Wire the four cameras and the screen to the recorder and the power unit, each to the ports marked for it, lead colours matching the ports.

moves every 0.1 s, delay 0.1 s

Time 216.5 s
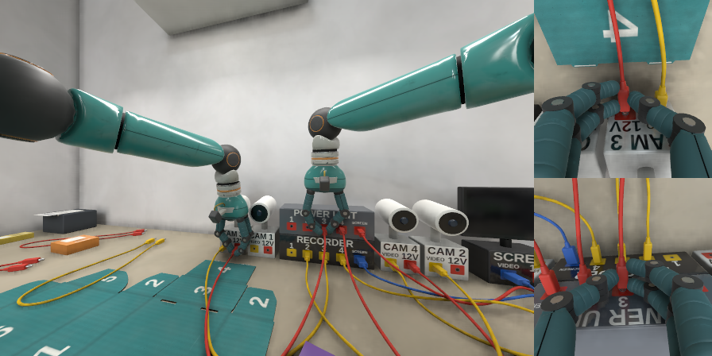C501 R537529353504599513403501523006t500488645i512511646m488511646e579466287 L482544366507598519405500533006t500513645i512489646m488491647e430476299 E507500

hold
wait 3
L500501501
hold
hold
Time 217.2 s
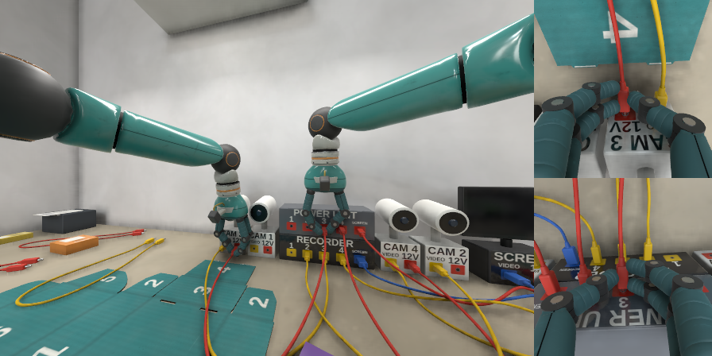C501 R537529353504599513403501523006t500488645i512511646m488511646e580466286 L482544366507598519406500533006t500513645i512489646m488491647e429476299 E507500

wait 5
Ri500486493 Lt500482491i500515493m500515493
R501500501501500500500t500509496i500493497m500493497 L500500501t500491496i500508497m500507497
Rt500499500i500500501m500501500 L500500501501500500500t500501500i500499500m500500501
R500500501501500500500t500498500i500501500m500502500 Lt500502500i500498500m500498500
Rt500497500i500503500m500502500 L500501501501500499500t500502500i500497500m500497500
R501502499504500499500t500497500i500504500m500503500 L499501501502498499500t500503500i500497500m500496499
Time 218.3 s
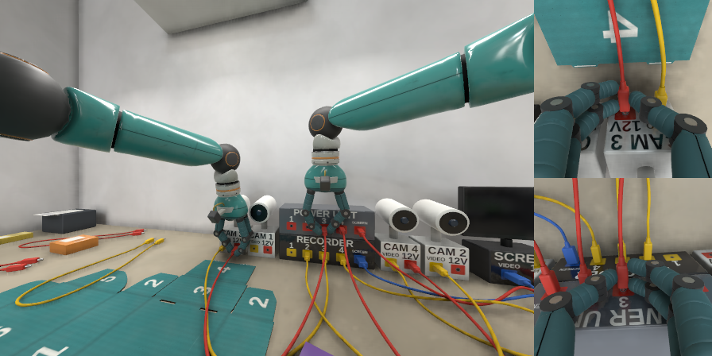C501 R536529353504599514403500523010t500485645i512513647m488513647e580466286 L482544366507598520406500533010t500515645i512487646m488489647e428476299 E507500

R501502497506500498500t500497500i500503500m500503500 L499501500503495499500t500503500i500497500
R502502495507500498500t500498500 L498502498503493499500t500502500
R501502495508499499500m500502500 L498502498503494500500i500499500m500496500
Rm500502500 L499501499502496500500t500501500
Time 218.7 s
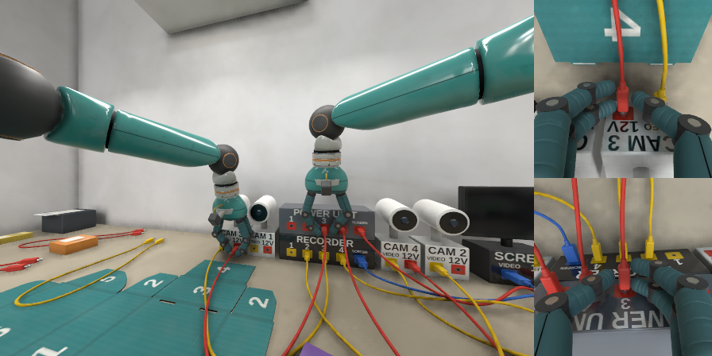C501 R537530352506598521403501523016t500482645i512516646m488516647e584465285 L481544366507597524404500527016t500518645i512484646m488486647e426476298 E507500

R500501499501500500500
R500500500
hold
Rt500503500i500496500m500495500 Lt500497501i500503501m500504500
R500499499499501500500t500504500 L499501499500499500500t500496501i500504501m500505500
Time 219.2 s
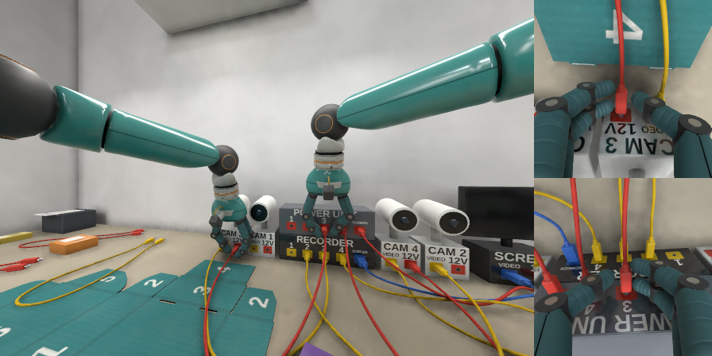C501 R537530351506596526403500523017t500483645i512516646m488517647e587464284 L481545365506596526403500523017t500517645i512484646m488483647e426476298 E507500

R499499498498502500500i500495500m500495500 L499501499501498499500m500505500
Rt500504500i500495500m500500499 Lt500494500i500506500m500502500
Rt500504500i500495500 L500500499500500500500t500494500i500506500m500500499
R501499500499499500500t500502500i500495500 L500498500497501501500t500498499i500502499m500502499
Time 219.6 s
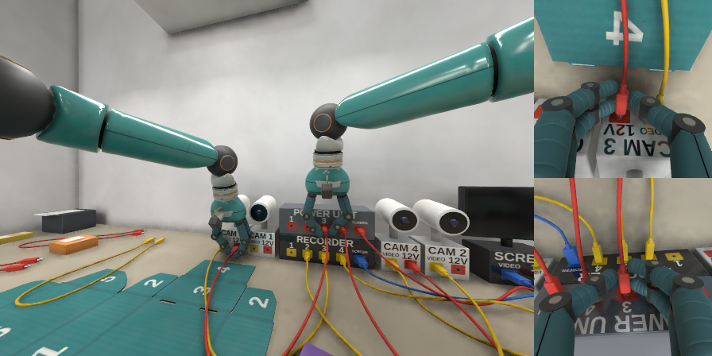C501 R537530350506597524403500524009t500487645i512511647m488515647e586464284 L481545365506596527402500521009t500513646i512487647m488486647e425476298 E507500

R501498501498499501500t500504498i500495498m500493498 L500497501495502501500t500488494i500510495m500511496
R501498503t500516492i500486493m500484495 L501498503496501501500t500478487i500519490m500520492
R501499505t500526484i500479488m500477490 L501499504t500470481i500524487m500526488
R503500508t500529482i500477487m500475488 L502499508m500524488
